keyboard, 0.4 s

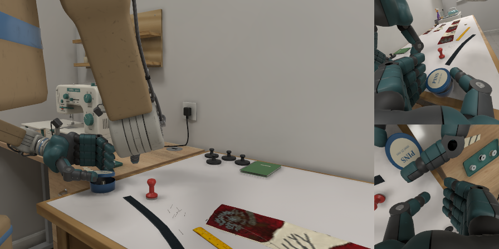R -172 244 970, -5 97 25, -27 -26 93, 33, tips 0 -31 180, 43 28 183, 14 28 183, -14 28 183, -43 28 183. L -260 269 883, 94 23 -27, -32 26 -91, 63, tips 0 49 180, 43 -40 184, 14 -39 184, -14 -39 184, -43 -40 184. Camera 1098, 0 16 99, 100 -1 0

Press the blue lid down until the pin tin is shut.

L> d3 f5 s1 x15
